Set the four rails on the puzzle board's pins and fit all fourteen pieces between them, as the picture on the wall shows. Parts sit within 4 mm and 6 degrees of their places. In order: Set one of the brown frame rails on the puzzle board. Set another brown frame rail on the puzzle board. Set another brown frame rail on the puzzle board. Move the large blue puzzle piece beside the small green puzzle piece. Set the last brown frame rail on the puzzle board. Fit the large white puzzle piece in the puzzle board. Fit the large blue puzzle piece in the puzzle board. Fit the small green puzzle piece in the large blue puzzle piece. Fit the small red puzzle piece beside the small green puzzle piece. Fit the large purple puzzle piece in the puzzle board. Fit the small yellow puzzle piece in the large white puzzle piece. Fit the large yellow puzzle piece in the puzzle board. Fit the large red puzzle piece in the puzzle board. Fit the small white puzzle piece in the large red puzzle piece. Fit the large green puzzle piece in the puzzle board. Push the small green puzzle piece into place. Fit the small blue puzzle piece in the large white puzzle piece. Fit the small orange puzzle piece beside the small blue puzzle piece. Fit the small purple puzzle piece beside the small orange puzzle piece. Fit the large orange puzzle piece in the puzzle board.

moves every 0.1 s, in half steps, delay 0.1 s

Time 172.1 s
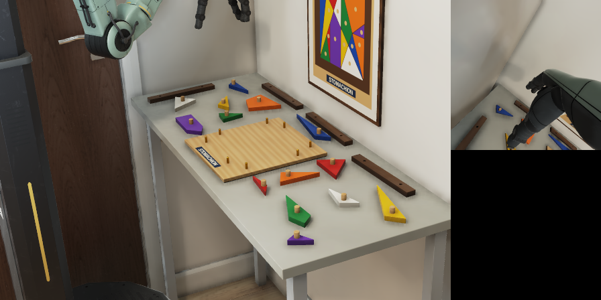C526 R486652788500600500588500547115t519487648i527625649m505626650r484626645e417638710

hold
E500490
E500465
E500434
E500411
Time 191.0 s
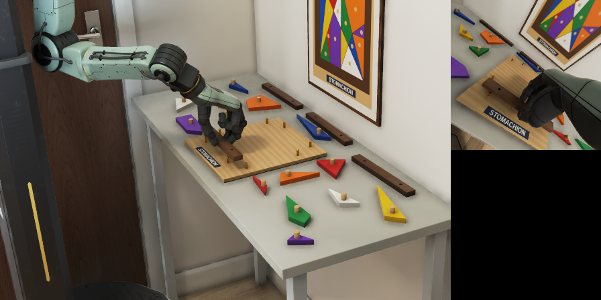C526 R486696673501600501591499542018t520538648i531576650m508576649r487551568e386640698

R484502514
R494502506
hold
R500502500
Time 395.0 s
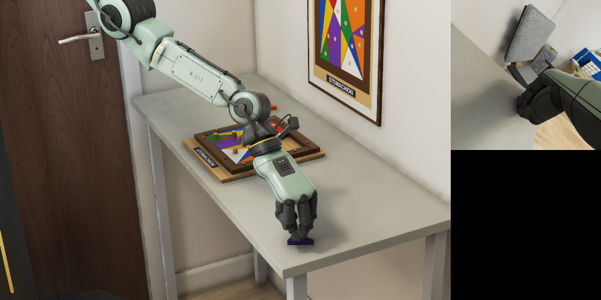C526 R525703574500600500552500415002t520544648i531563650m508567649r486548576e442603638

R500474498m500497499r500500497
R500458504498496500500t500507498m500496498r500500497
R498452516500490500500r500501497
R498454524500482500500r500501497
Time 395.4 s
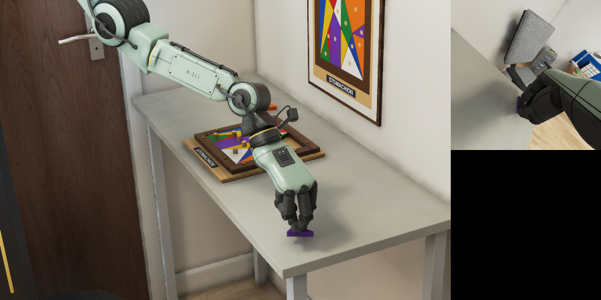C526 R524696574500600500554500416001t520544648i531562650m509567649r486548573e438608641

R498468540500466500500
R496488560502452502500r500501497
R496498568502446502500
R496500570502442500500
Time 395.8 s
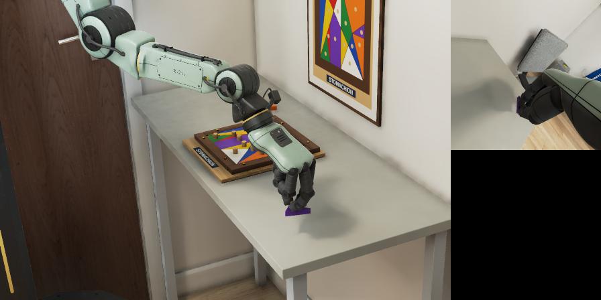C526 R524691585499600500575501434001t519544648i531562650m509567649r486550569e429616647

R496500572502442498500r500502499
R496500572502440498500
R496500576502438500500
R496500578504436500500
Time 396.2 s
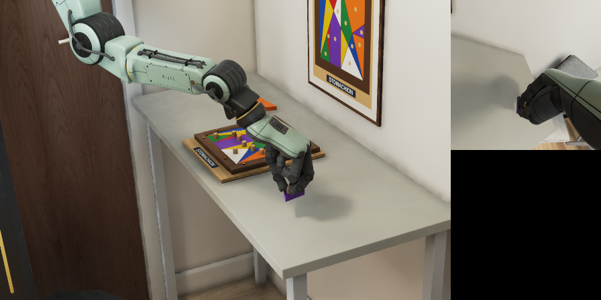C526 R522690601499600500597500474001t519544648i531562650m509567649r486552568e422621651

R496500584504432500500
R494502590504426500500
R494502596504422500500
R496500600504418500500
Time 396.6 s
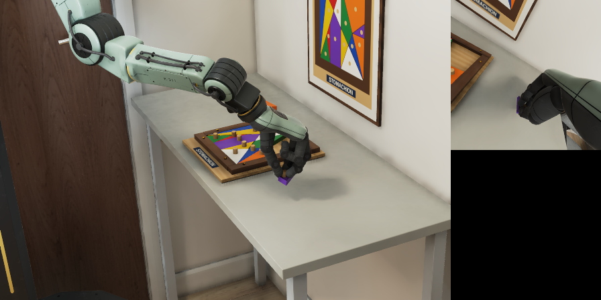C526 R521691620499600500596501527001t519544648i531562650m509567649r486552568e422621652

R496500602504416500500
R494500602504416500500
R494500602504416500500
R494500604504416500500
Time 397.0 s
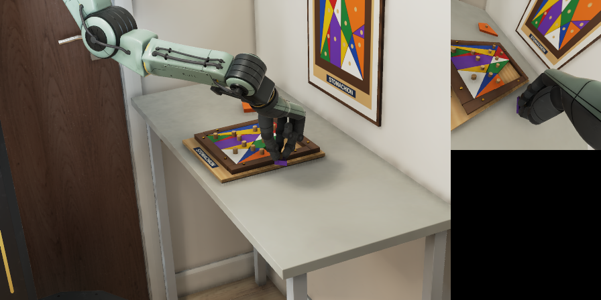C526 R520690639499600501567500574001t519544648i531562650m509567649r486552568e429618653

R494502598504420500500
R496502590504428500500
R496502570504444500500
R496502546502464502500
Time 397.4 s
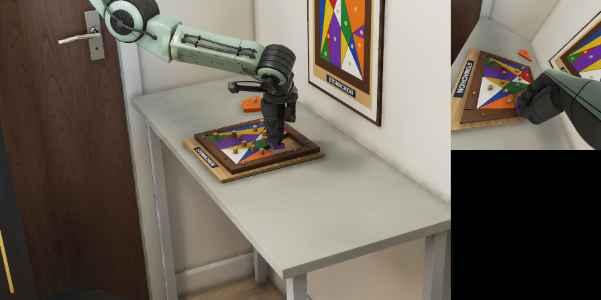C526 R518691663500600502508498600001t519544648i531562650m509567649r486552568e442611656

R498502524502482502500
R500500508502494500500
hold
hold
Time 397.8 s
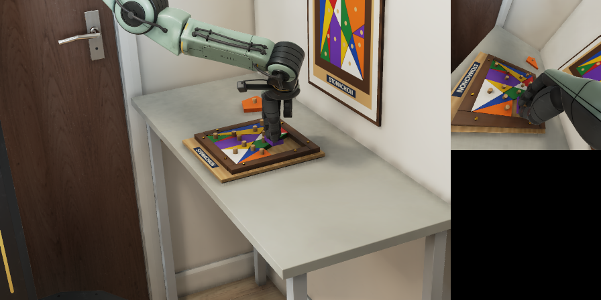C526 R518691667499600503496497600001t519544648i531562650m509567649r486552568e447607658

R502504502
R504512502
R502520502498500500500
R502522500
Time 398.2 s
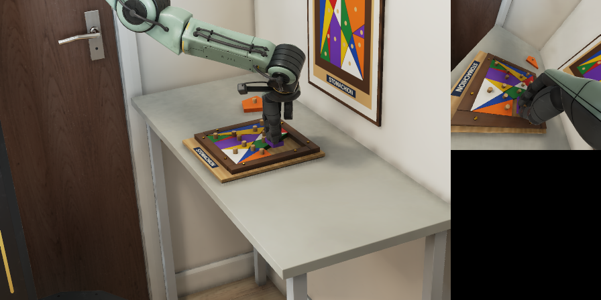C526 R518693667499600503496497600001t519544648i531562650m509567649r486552568e449606658

R500522500
R500520500
R500516500
R498512500t501507499r500500499
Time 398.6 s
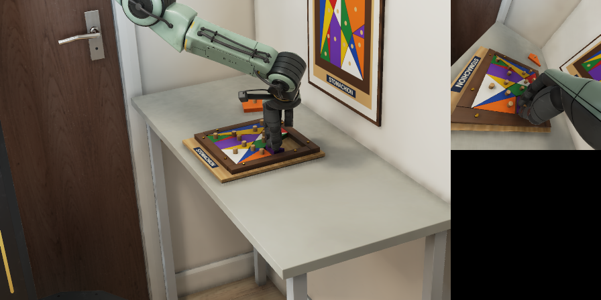C526 R518698667499600502496498600001t519544648i531562650m509567649r486552568e452602657

R498508496
R494504494
R492504492
R492504494
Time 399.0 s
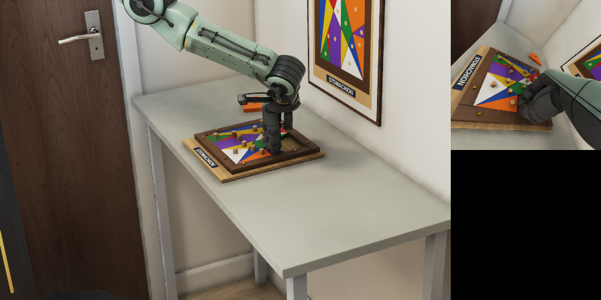C526 R518699667499600502496498600001t519545649i531562650m509567649r486552567e453601656

hold
hold
R498504500
hold
Rt501504499
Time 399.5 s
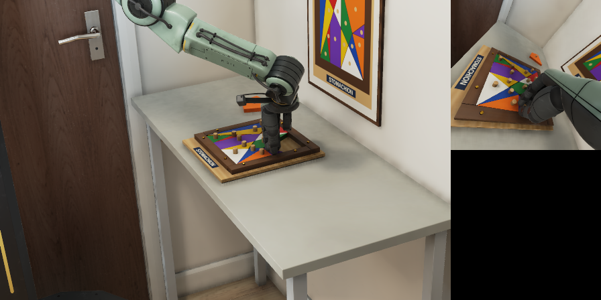C526 R517699666499600502496498600001t519545649i531562650m509567650r486552567e452602656

Rt500501500i500499500m500499500
R498502500t500499500i500501500m500501500
hold
Rt500499500i500501500
Rt500498500i500501500m500501500
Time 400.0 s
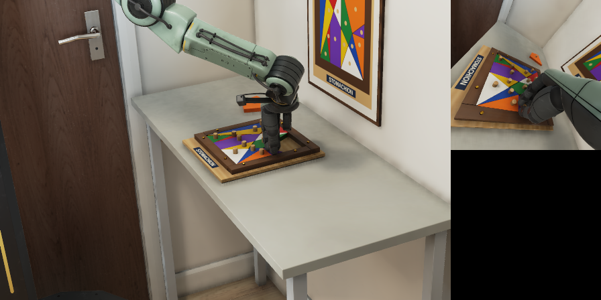C526 R517699666499600502496498600002t519545649i531564650m509569650r486552567e452602656

Rt500495500i500503500m500503500
Rt500491500i500510500m500507500r500498504
Rt500487500i501515499m500511499r500497507
Rt500487500i500511499m500507499r500497509
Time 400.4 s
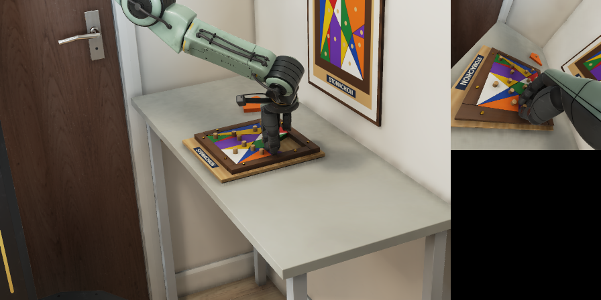C526 R517699666499600502496498600008t519542648i531567650m509572650r486551568e452602656

Rt500489500i500505500m500502500r500498507
R500488500m499498501r500500506
R500470500
R498466508500506500500t500504501i500499500
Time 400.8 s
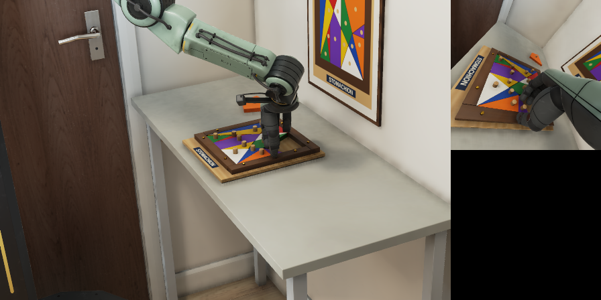C526 R517698666499600502496498600029t519530648i531578650m509578650r486548577e451603657

R496474518500516502500t500506501m500499500r500500501
R494486534500526502500t500506501
R494494548500536500500t500504500
R492500554500542500500
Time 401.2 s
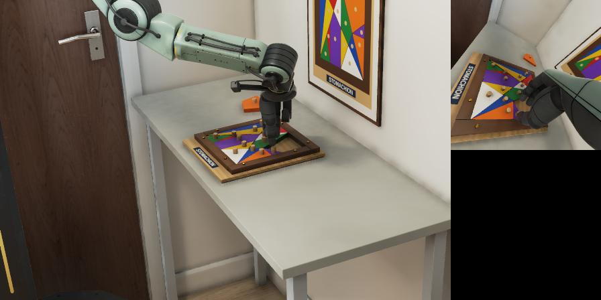C526 R517693670498600502508498600024t519534649i531577650m508577650r486549580e441612661

R490500560500548500500
R488500570500556500500
R490498570500556500500
R494498542500534500500
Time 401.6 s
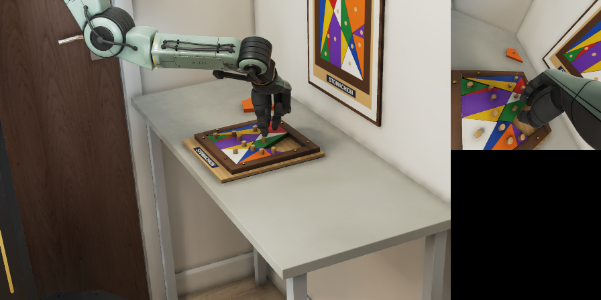C526 R515692683498600502544499590022t519535649i531577650m508577650r486549580e423624669

R498500512
hold
hold
R500500500
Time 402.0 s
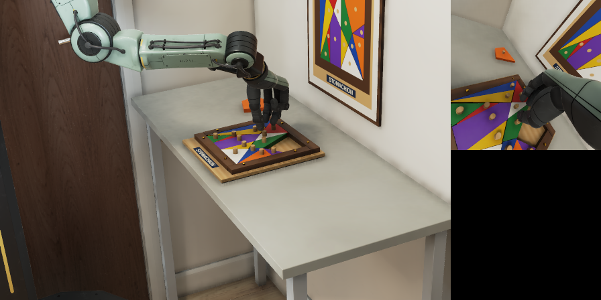C526 R514692688499600502557499582022t519535649i531577650m508577650r486549580e417627672

hold
R498500502
hold
hold
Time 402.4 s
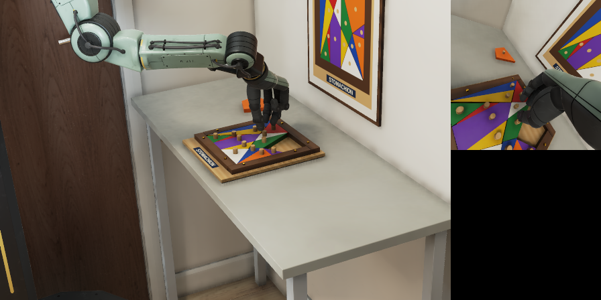C526 R514692689499600502557499582022t519535649i531577650m508577650r486549580e417627672

R500500500
hold
hold
R500500508500506500500
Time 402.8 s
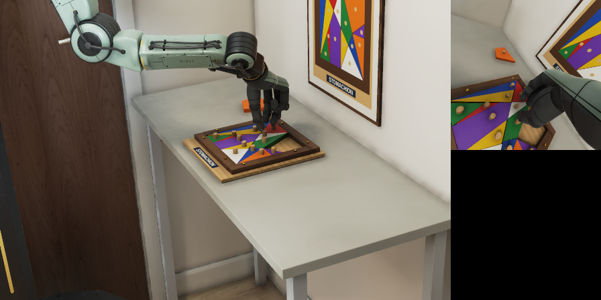C526 R514692689499600502557499582022t519535649i531577650m508577650r486549580e417627672

R498500518500514500500
R494500536500528500500
R492500554498542500500
R490500562498548500500
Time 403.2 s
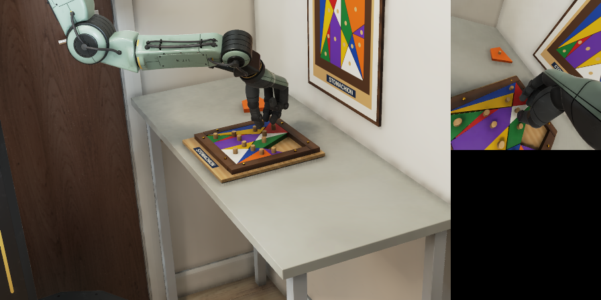C526 R513692693499600502566499575022t519535649i531577650m508577650r486549580e413628675

R492498558500546500500
R494500554500542500500
R494502552500542500500
R492502550500542500500
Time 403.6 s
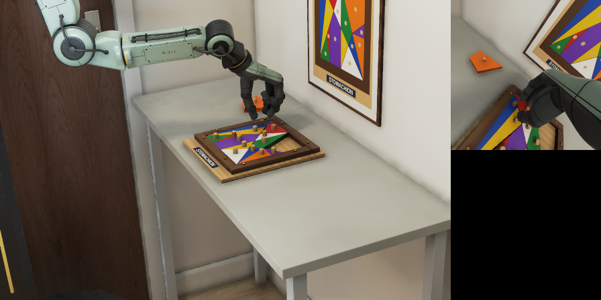C526 R511692706499600501588501548022t519535649i531577650m508577650r486549580e402631679

R492500550500540500500
R492500550500538500500
R494498550500540500500
R494500550500540500500
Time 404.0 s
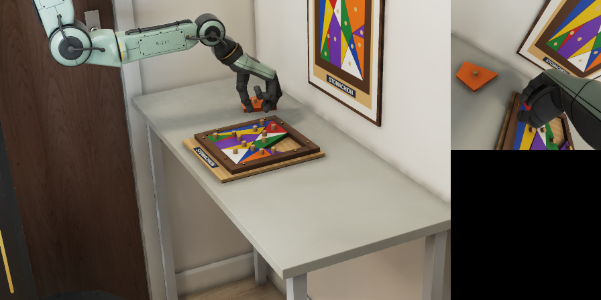C526 R509692717499600501598501519022t519535649i531577650m508577650r486549580e399631682

R494500550498542500500
R494500552498542500500
R494498554500542500500
R492502558500546500500
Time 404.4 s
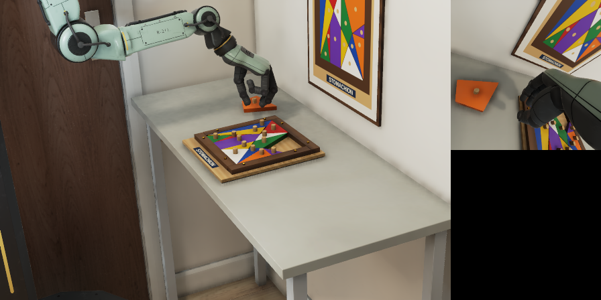C526 R508692726499600501600501491022t519535649i531577650m508577650r486549580e401631688

R492504560500550500500
R492506562500550500500
R494508562500550502500
R494510562500548502500
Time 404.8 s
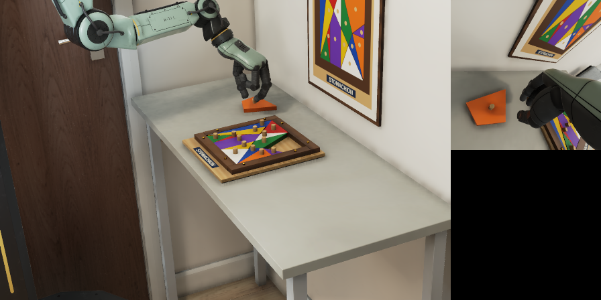C526 R506693741500600501588500452022t519535649i531577650m508577650r486549580e410627699

R494512556500544500500
R494510542500534500500
R496506526500522502500
R498504512
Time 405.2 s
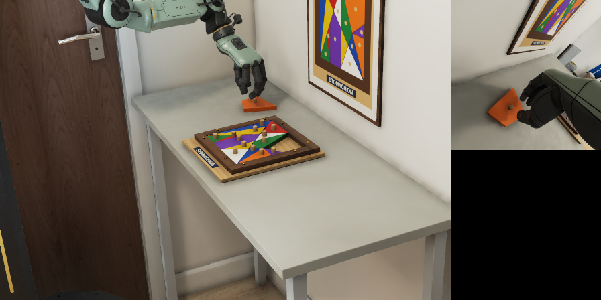C526 R505696753501600500567500426022t519535649i531577650m508577650r486549580e420618714

R498500502500502500500
hold
hold
hold
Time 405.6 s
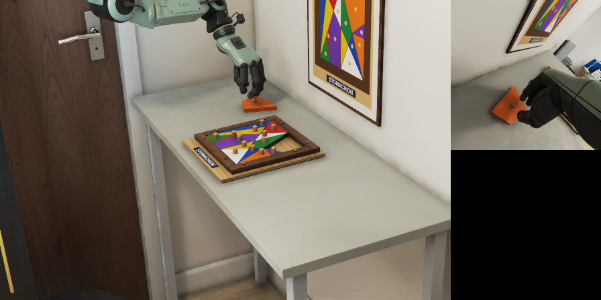C526 R504696754500600500564500423022t519535649i531577650m508577650r486549580e422616717

hold
R502502500
R502502498
hold
hold
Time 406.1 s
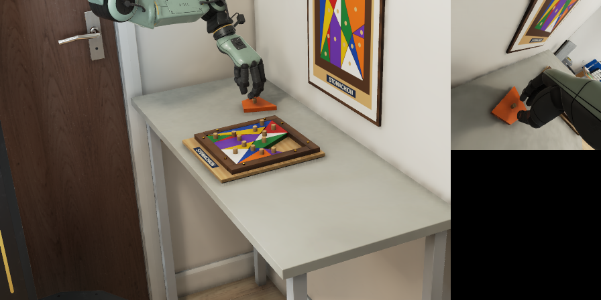C526 R504696754500600500564500423022t519535649i531577650m508577650r486549580e422616717

R512508510t500501500i500499500m500499500
R522518518t500504500i500496500m500495500
R520522516t500505500i500495500
R510526508500500502500t500505500i500495500m500495500
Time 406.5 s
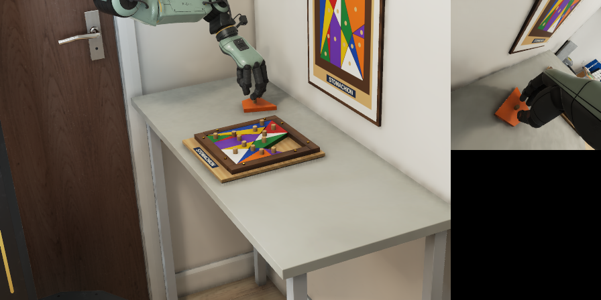C526 R507698756500600500564500423020t519536649i531576650m508575650r486549580e426613720

R502520502t500505500i500495500m500495500
R500510500t500505500i500495500m500495500
Rt500505500i500495500m500494500
Rt500505500i500494500m500494500
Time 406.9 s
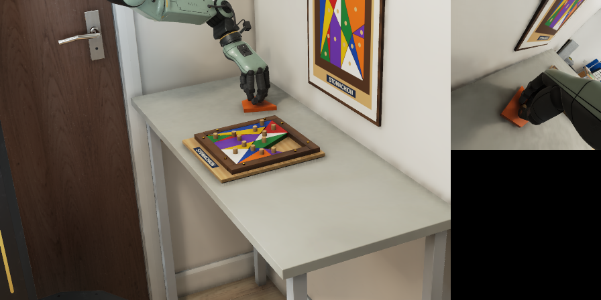C526 R508702757499600500564501423008t519542649i531569650m508569650r486549580e430609724

Rt500501500i500494500m500499500
Rt500504498i499499499m500498498
Rt501508497i499499499m500497498r500500498
Rt501510497m500496498r500500496
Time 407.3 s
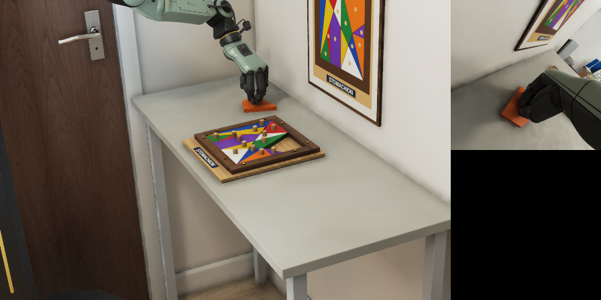C526 R508702757499600500564501423002t519543649i531564650m508566650r486549580e429609724

R500498500i499498499
R500482500r500500496
R500464498t500505499i499498499m500497499r500500497
R502456490500494500500r500500497
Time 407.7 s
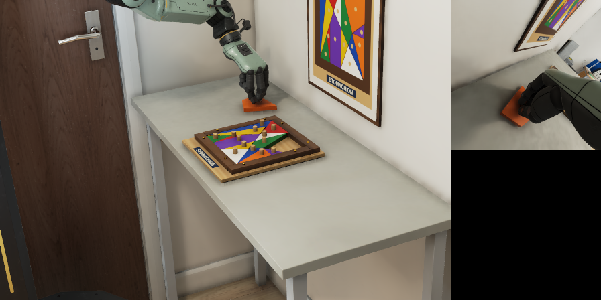C526 R508701757499600500564501423001t520546649i531566650m508566650r486549575e429610723

R504452480500486500500t500506498m500496498r500501497
R506462464502478500500t500507498i499497499r500501497
R512480446502466500500r500501497
R514494434500456498500r500501497
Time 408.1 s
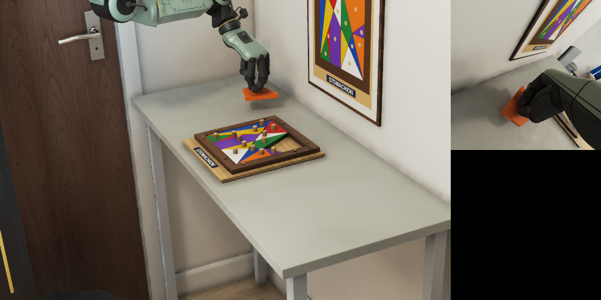C526 R509692754499600500570501428001t520546649i531566650m508566650r486549572e422617714

R514500428500452498500
R514500426502450498500r500501498
R514500426502450498500
R514502428500454498500
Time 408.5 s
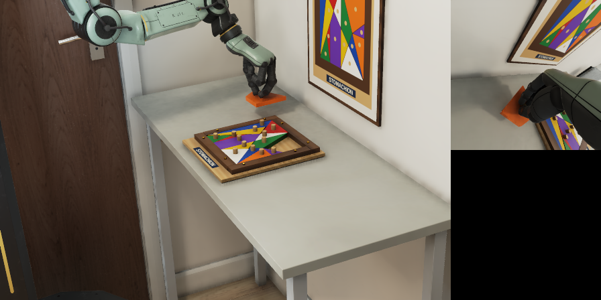C526 R512691738499600501592501460001t520546649i530566650m508566650r486550569e412626698

R514502434500456498500
R512500440502458498500
R512500440502460498500
R512500440500460498500
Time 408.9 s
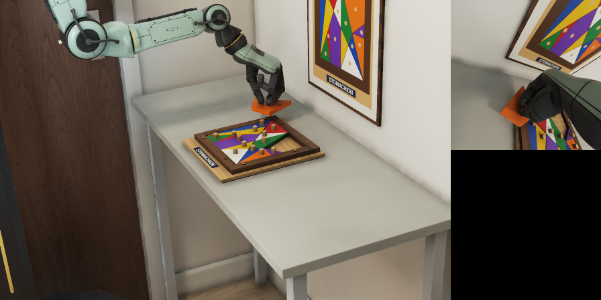C526 R515691723499600502600501493001t520546649i530566650m508566650r486551568e406630687

R512500442500462498500
R512500444500462498500
R512500444500462500500
R512500442500462500500
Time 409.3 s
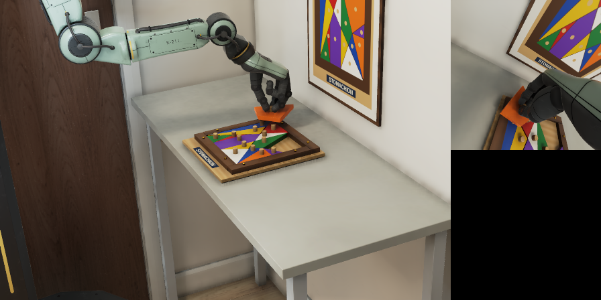C526 R518691710500600502597499523001t520546649i530566650m508566650r486551568e405630682

R512500440500460498500
R512502438500458498500
R512500438500458498500
R512502436500456500500
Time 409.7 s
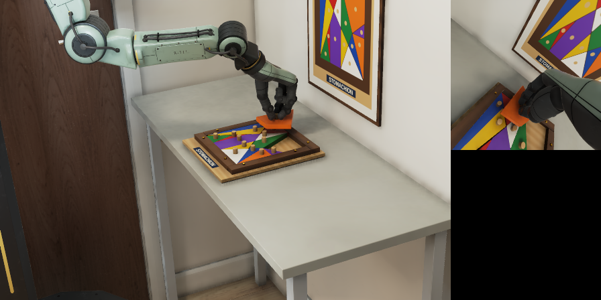C526 R521691697500600503586498552001t520546649i530566650m508566650r486551568e412628677

R516502430500454500500
R516502428500454498500
R512500442502462498500
R508500462500474500500
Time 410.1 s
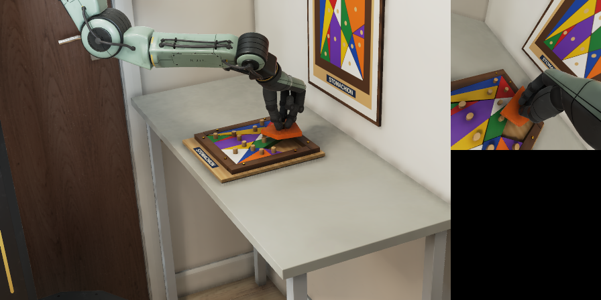C526 R524692682500600503563497578001t520546649i530566650m508566650r486551568e426623669

R502500482498486500500
hold
R500498500
hold
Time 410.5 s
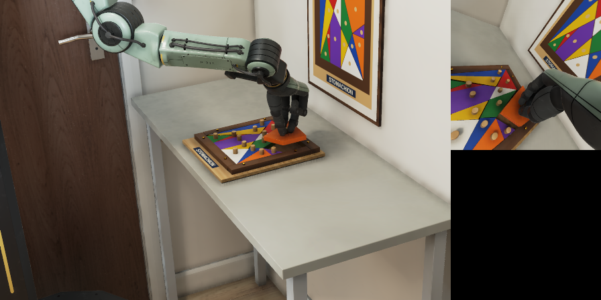C526 R525692676500600504552497585001t520546649i530566650m508566650r486551568e432619666

hold
hold
R496506502498494500500
R494512502498488498500
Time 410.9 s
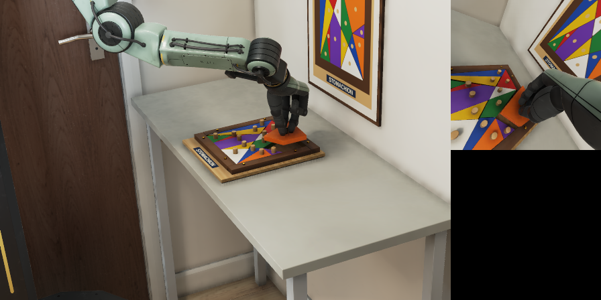C526 R526692676500600503553497585001t520546649i530566650m508566650r486551568e432619666

R496514500
R500516500
R500510500
hold
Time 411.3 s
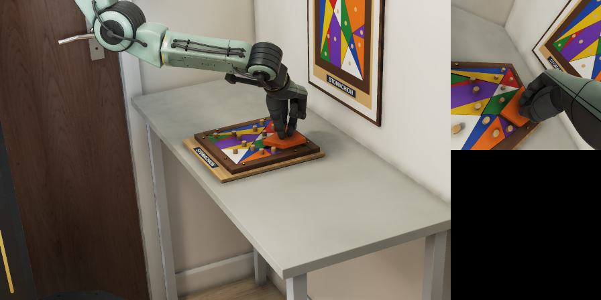C526 R525695676501600503548497588001t520546649i530566650m508566650r486551568e433618665

hold
hold
hold
hold
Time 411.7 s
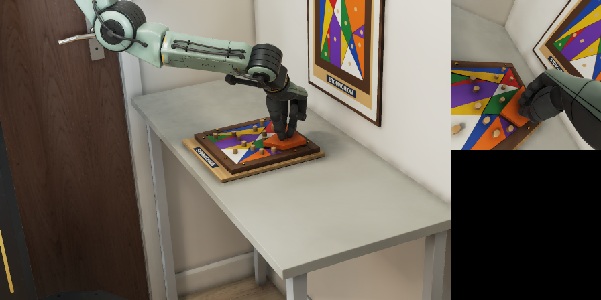C526 R525695676501600503548497588001t520546649i530566650m508566650r486551568e433618665

R500502500498500502500
R500504500496500502500
R500506500
R498508500
R500510500
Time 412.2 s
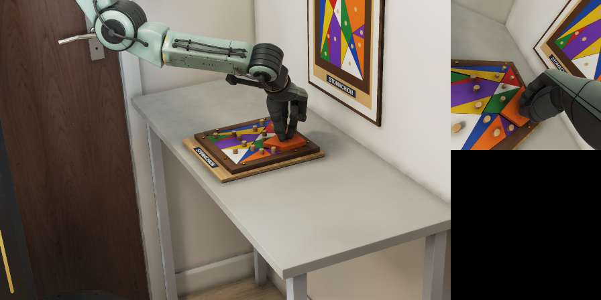C526 R525696676500600501548499588001t520546649i530566650m508566650r486551568e434618666

R500510500
R500512500
R500500500
Rt501509497m499495498r500501499
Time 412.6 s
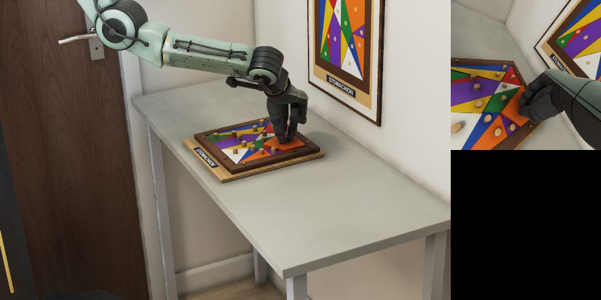C526 R525698676500600501548499588001t520545649i530565650m508566650r486551568e435617665

hold
hold
hold
hold
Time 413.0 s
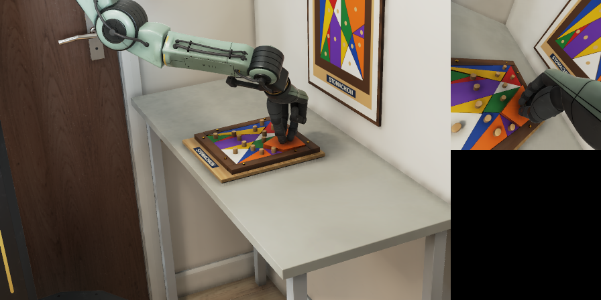C526 R525697676500600501548499588001t520546649i530565650m508566650r486552567e434618665

R500496500t500507498i500497499m500496498
R500492500t500505498i500498499r500499502
R500490500
R498490500r500499503
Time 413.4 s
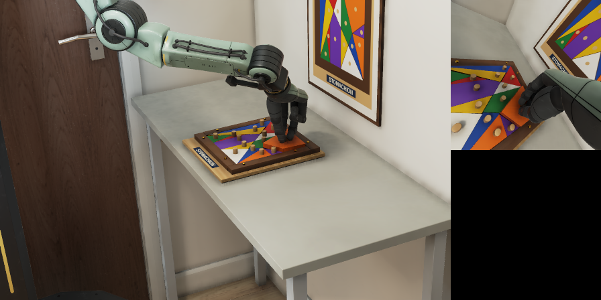C526 R525697676500600501548499588001t520546649i531565650m508566650r486552567e434618666

R498494500m500497499
hold
hold
R502498502
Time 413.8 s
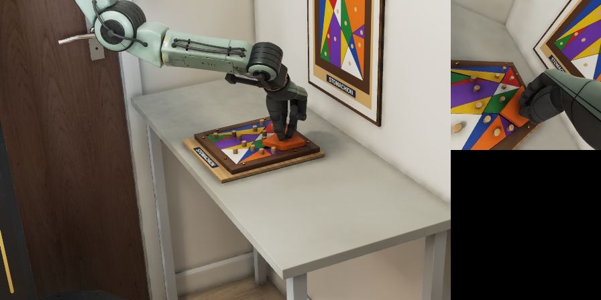C526 R525695676500600501548499588001t520545648i531565649m508566650r486551570e433618666

R502498504500498500500
R502502502500498498500
R500508500
R500510500
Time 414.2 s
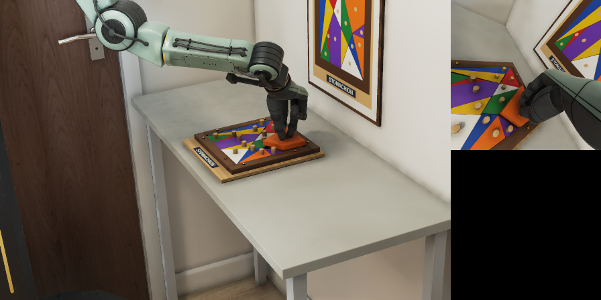C526 R525695677501600501547499588001t520545648i531565649m508566650r486551570e434618666

R500510500
R500510500
R500510500
R498510500
